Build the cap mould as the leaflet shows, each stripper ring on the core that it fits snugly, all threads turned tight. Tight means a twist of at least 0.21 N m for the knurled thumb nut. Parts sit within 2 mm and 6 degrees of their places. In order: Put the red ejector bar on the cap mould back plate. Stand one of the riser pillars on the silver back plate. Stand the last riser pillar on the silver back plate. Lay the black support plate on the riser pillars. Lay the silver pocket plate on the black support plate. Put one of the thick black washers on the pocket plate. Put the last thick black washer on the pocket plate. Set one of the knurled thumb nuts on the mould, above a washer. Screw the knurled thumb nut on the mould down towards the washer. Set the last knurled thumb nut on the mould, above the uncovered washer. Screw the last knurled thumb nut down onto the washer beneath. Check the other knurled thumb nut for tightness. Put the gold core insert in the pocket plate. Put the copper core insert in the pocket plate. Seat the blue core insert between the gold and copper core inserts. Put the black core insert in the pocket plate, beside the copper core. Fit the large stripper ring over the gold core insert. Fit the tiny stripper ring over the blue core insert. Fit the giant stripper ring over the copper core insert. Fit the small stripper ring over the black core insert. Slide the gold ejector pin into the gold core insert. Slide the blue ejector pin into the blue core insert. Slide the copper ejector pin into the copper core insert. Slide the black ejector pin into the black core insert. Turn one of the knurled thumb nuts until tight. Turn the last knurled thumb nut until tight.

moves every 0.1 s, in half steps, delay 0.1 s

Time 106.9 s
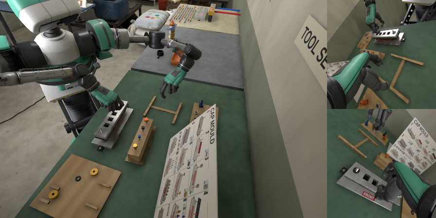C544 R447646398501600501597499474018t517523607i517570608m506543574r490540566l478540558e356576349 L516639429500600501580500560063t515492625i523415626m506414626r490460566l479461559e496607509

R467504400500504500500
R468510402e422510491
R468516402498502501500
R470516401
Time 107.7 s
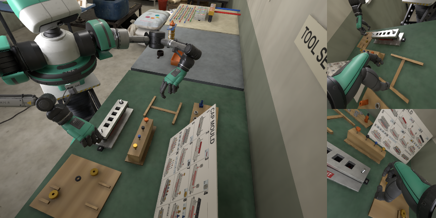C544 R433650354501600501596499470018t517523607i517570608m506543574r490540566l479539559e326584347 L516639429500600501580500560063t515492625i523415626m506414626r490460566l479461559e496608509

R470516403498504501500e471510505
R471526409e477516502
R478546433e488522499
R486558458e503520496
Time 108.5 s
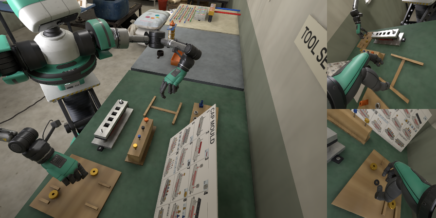C544 R426664330501600500595499469018t517523607i517570608m506543574r490540566l479539559e322590347 L516639429500600501580500560063t515492625i523415626m506414626r490460566l479461559e496607509

hold
hold
R500500500
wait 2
R501512502
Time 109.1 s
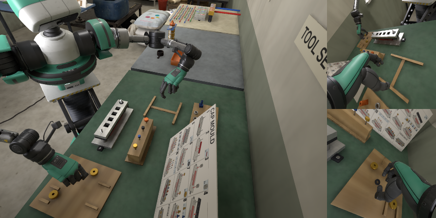C544 R426665329501600500595499469018t517523607i517570608m506543574r490540566l479539559e322590347 L516639429500600501580500560063t515492625i523415626m506414626r490460566l479461559e496607509

R501522502499500498500
R498524501
R500520500
R500520500
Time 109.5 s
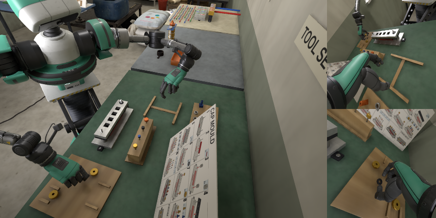C544 R426669330502600500595498469018t517523607i517570608m506543574r490540566l479539559e323592346 L516639429500600501580500560063t515492625i523415626m506414626r490460566l479461559e496607509

R500516500
R500508500
hold
Rt500503500i500497500
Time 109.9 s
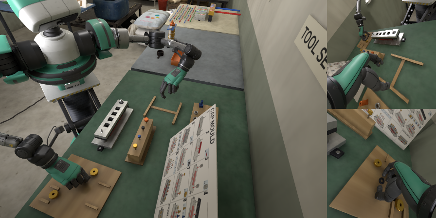C544 R426671330502600500595498469018t517523607i517570608m506543574r490540566l479539559e324593346 L516639429500600501580500560063t515492625i523415626m506414626r490460566l479461559e496607509

Rt500505500i500495500
hold
Ri500495500
Rt500502500i500495500
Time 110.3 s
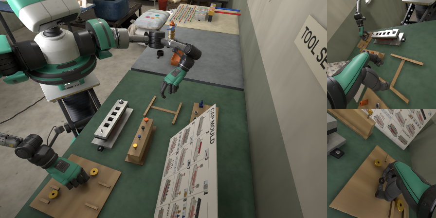C544 R426671330502600500595498469011t517527606i518565608m506543574r490540566l479539559e324593346 L516639429500600501580500560063t515492625i523415626m506414626r490460566l479461559e496607509

Rt500502500
Rt501503500i501495500
Rt500501500i500500501
Rt500501499i500498499
Rt500503498i500497498m500500497r500500497l500500497
hold
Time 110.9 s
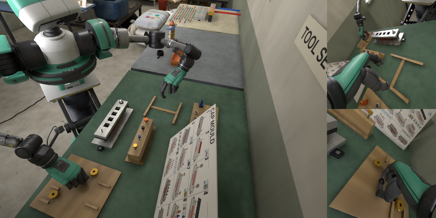C544 R426671330502600500595498469008t517529606i518562608m506543573r490540565l479539559e324593346 L516639429500600501580500560063t515492625i523415626m506414626r490460566l479461559e496607509

Rt501504499i501495499m500500497r500500497
Rm500500497r500500497l501501498
Rm500500497r500500497l501501498
hold
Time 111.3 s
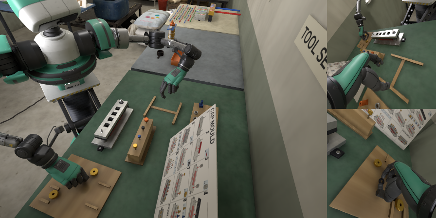C544 R426671330502600500595498469008t518530607i518562608m506544569r490540561l479540555e324593346 L516639429500600501580500560063t515492625i523415626m506414626r490460566l479461559e496607509

Rt500503498m500500497r500501497l500500498
R498496501
R499486503
R501474506i501495497m500501498r500501499l500501499
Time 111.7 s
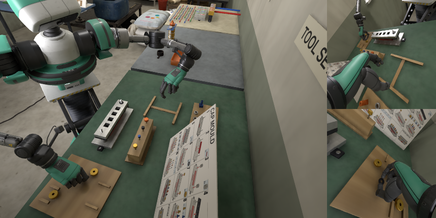C544 R426670330502600500595498469008t518530607i518562609m507544566r490541559l479540553e323593346 L516639429500600501580500560063t515492625i523415626m506414626r490460566l479461559e496607509

R503464516
R509458542500498500500e501480502
R517454567500494500500r499501499e505472502
R525454579501492502500e515480499
